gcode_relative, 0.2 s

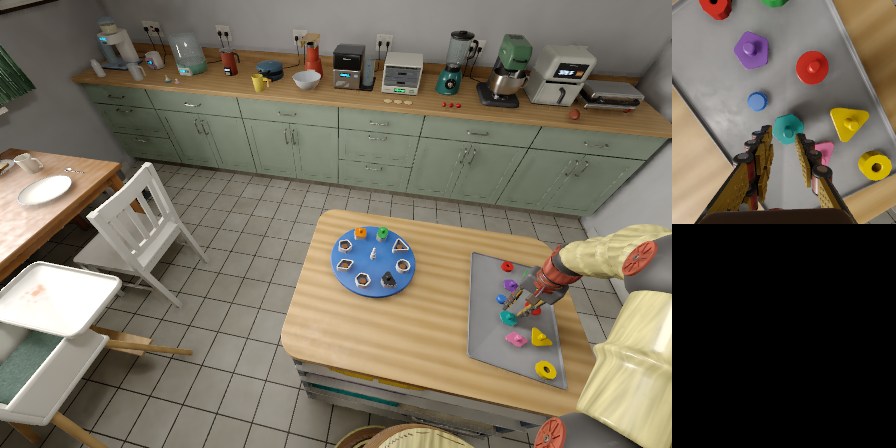R 600 -198 80, 1 1 -100, -48 -88 -1, 30. Base. Camera 52 215 916, 62 22 -75, 33 -94 0

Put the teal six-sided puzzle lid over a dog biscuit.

G91 G1 X-1.6 Y-6.5 Z-10.4
